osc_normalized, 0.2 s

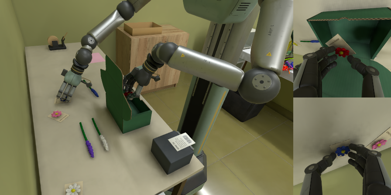R 677 -253 24, 52 0 -86, 34 92 21, 30, tips 0 -25 144, 23 26 146, 0 23 146, -23 23 146. L 436 -3 145, 42 -29 -86, 18 96 -24, 25, tips 0 22 144, 23 -26 147, 0 -20 145, -23 -20 145. Base. Camera 733 581 602, -46 -67 -59, -86 50 10

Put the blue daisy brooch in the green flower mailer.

[0.000, -0.003, -0.001, 0.000, 0.000, 0.000, 0.77, 0.000, 0.008, -0.001, 0.000, 0.000, 0.000, 0.000, -0.008, 0.000, 0.000, 0.000, 0.000, 0.002, -0.166, 0.009, 0.039, 0.012, -0.017, 0.84, 0.000, 0.000, 0.000, 0.000, 0.000, 0.000, 0.000, 0.000, 0.000, 0.000, 0.000, 0.000, 0.000, 0.000, 0.000]
